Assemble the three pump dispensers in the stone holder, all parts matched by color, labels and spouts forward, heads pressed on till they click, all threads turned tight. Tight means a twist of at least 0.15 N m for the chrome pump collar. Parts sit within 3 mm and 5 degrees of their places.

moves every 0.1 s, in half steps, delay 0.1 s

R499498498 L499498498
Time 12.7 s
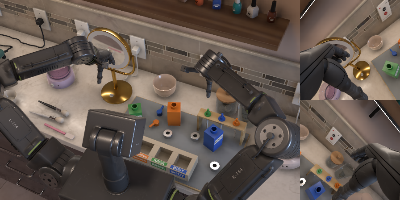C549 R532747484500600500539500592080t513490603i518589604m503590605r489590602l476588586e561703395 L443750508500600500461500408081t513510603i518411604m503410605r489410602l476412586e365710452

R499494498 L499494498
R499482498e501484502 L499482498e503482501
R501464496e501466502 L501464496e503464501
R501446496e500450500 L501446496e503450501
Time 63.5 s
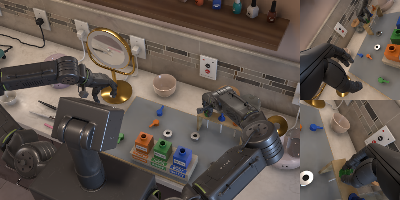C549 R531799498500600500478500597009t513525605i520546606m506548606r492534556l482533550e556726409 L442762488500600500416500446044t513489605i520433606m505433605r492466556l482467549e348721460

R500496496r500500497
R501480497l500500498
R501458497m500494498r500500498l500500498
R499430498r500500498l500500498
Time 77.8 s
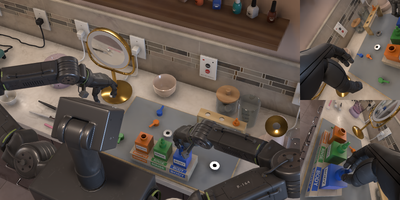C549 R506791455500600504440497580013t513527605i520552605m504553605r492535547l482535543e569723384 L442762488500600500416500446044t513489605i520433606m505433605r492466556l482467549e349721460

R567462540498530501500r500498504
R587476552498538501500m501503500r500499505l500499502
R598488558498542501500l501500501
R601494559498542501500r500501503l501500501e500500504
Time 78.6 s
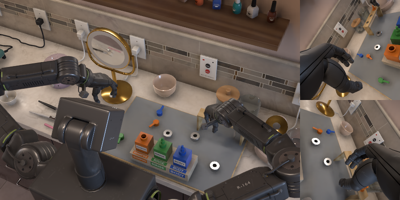C549 R534784472500600501478499598032t513517605i520561605m505561605r492534555l482532549e569720382 L442762488500600500416500446044t513489605i520433606m505433605r492466556l482467549e349721460

R595514555497540499500l500500501
R584518549499536498500
R561522536499528498500
R541524522501520497500
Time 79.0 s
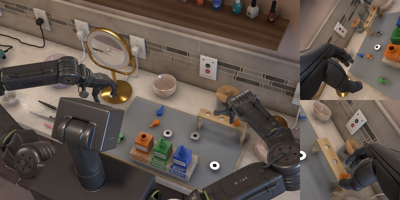C549 R551786482500600500503500600032t513517605i520561605m505561605r492534555l482533550e567721388 L442762488500600500416500446044t513489605i520433606m505433605r492466556l482467549e348721460

R521516511502512499500
R508508503
hold
hold
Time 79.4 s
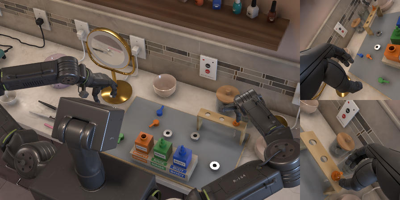C549 R556789485500600500512500599032t513517605i520561605m505561605r492534555l482533550e567723391 L442762488500600500416500446044t513489605i520433606m505433605r492466556l482467549e348721460

hold
R497520499499500498500t500502500
R496542501t500507499i499497500m500498500
R498554501t500503500i500498500e495522519
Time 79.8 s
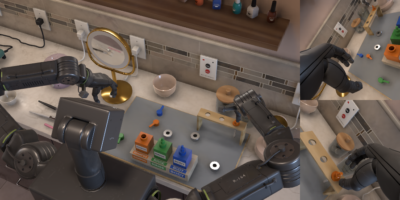C549 R556790485500600500512500599031t513517605i520561605m505561605r492534555l482533550e566724391 L442762488500600500416500446044t513489605i520433606m505433605r492466556l482467549e348721460

R499550498t500503500i500499500m500499500e495516515
R499532496t500506498i500497499m500497499r500500499l500500499e497512510
R499516496t500501500i500499500m500499500r500500501l501500500
Rt500498500i500499500m500499500
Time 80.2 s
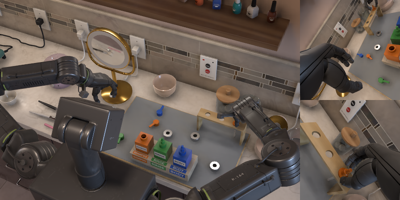C549 R556799486501600500512500599024t513522604i520559605m505559605r492534555l482533550e566727394 L442762488500600500416500446044t513489605i520433606m505433605r492466556l482467549e348721460

Rl500500501
hold
Rt500502500i500498500m500498500
Rt500504500i500496500m500496500
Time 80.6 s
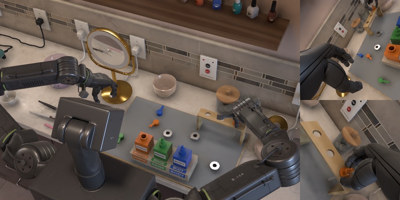C549 R556799486501600500512500599025t513521604i520558605m505558605r492534556l482533550e566727394 L442762488500600500416500446044t513489605i520433606m505433605r492466556l482467549e348721460

Ri500496500m500496500
Rt500504500i500496500m500496500
Rt500503500i500496500m500496500
Rt500503500i500496500m500496500
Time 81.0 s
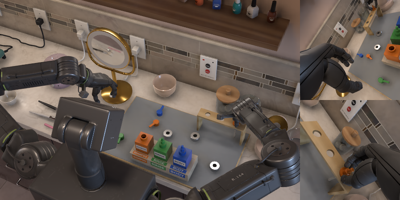C549 R556799486501600500512500599015t513525604i520553605m505554605r492534556l482533550e566727394 L442762488500600500416500446044t513489605i520433606m505433605r492466556l482467549e348721460

Rt500503500i500496500m500496500
Rt500503500i500495500m500496500
Rt500504500i500495500m500495500
Rt500499500i500495500m500501500
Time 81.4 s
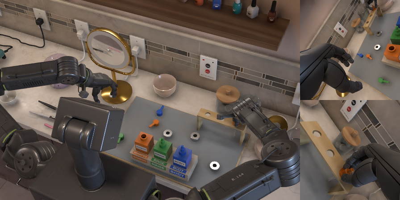C549 R556799486501600500512500599009t513527605i520549605m505550605r492534556l482533550e566727394 L442762488500600500416500446044t513489605i520433606m505433605r492466556l482467549e348721460

Rt500504499i499499499m500499499r500500499
Rt501509497i499498498m499497498r500500498l500500498
R499496496t500508498i499499499m500497499r500500497l501500498
R499478498i499497499m500497499
